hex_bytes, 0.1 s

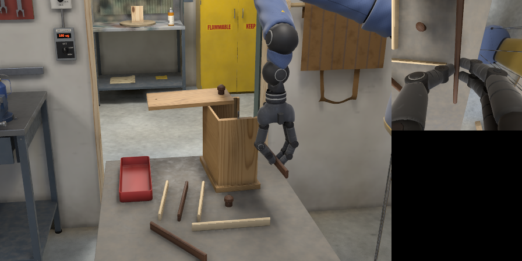R 239 602 1415, 5 100 0, 98 -5 18, 5, tips 0 -14 176, 15 13 178, -15 13 178. Base. Camera 797, 0 34 94, 100 1 0

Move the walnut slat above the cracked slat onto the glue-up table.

7EC7F4936800800800FFF800800800800800800800800800800800800
